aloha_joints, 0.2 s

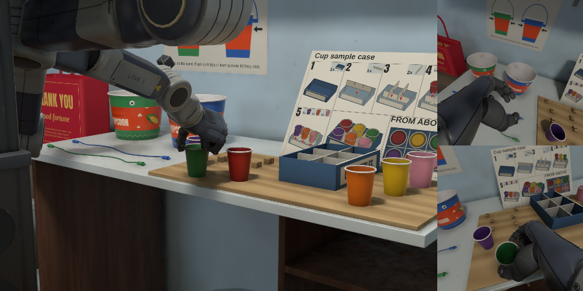R joints -100 82 109 84 -57 -18 27, 448 237 77, 23 65 -73, 94 -33 0, 36, tips 15 10 124, 15 79 126, 6 44 72, -10 40 64, -21 40 58. L joints 75 43 -15 100 56 -97 30, 427 497 231, 49 -51 -71, -72 -69 0, 28, tips 15 -25 124, 23 -68 126, 7 -69 125, -10 -40 66, -21 -39 59. Torso joints 594. Base. Camera -352 -739 319, 65 74 -19, 75 -66 -1
[1.315, 0.755, -0.259, 1.748, 0.984, -1.685, 0.515, 0.29, 0.015, -0.025, 0.124, 0.023, -0.068, 0.126, 0.007, -0.069, 0.125, -0.010, -0.040, 0.066, -0.021, -0.039, 0.059, -1.747, 1.428, 1.908, 1.464, -1.000, -0.306, 0.474, 0.38, 0.015, 0.010, 0.124, 0.015, 0.079, 0.126, 0.006, 0.044, 0.072, -0.010, 0.040, 0.064, -0.021, 0.040, 0.058, 0.594, 0.000, 0.000, 0.000]

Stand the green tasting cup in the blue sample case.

[1.315, 0.755, -0.259, 1.748, 0.985, -1.685, 0.515, 0.29, 0.015, -0.025, 0.124, 0.023, -0.068, 0.126, 0.007, -0.069, 0.125, -0.010, -0.040, 0.066, -0.022, -0.039, 0.059, -1.747, 1.428, 1.908, 1.464, -1.000, -0.306, 0.474, 0.34, 0.015, 0.013, 0.124, 0.015, 0.077, 0.125, 0.006, 0.044, 0.071, -0.010, 0.040, 0.063, -0.021, 0.040, 0.057, 0.594, 0.000, 0.000, 0.000]
